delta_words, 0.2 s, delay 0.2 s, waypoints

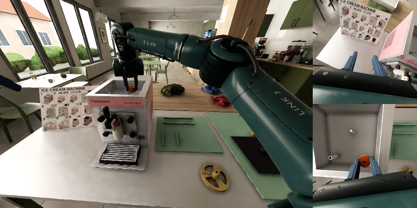R -112 175 451, -5 97 25, 98 0 20, 29. L -471 119 305, -13 77 63, 98 0 20, 45. Base. Camera 532, 0 50 86, 100 0 0

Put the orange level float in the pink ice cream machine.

R down 10 close 29 L right 1 tipaway 0 B500499500
